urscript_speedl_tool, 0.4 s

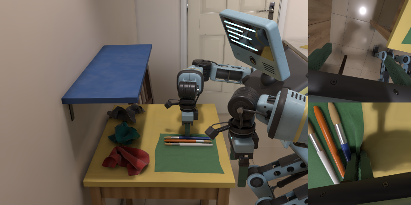R 112 700 1114, -1 100 -2, 10 2 99, 7. L 213 556 691, 0 100 0, 6 0 100, 110. Base. Camera 715, -2 44 90, 100 5 0

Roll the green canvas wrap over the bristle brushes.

speedl(in_tool([-0.003, -0.017, -0.049, -0.06, -0.01, 0.00]), a=5) # right
rq_move(243) # right
speedl(in_tool([0.000, 0.000, 0.000, 0.00, 0.00, 0.00]), a=5) # left
rq_move(0) # left
set_base([0.000, 0.000, 0.000])
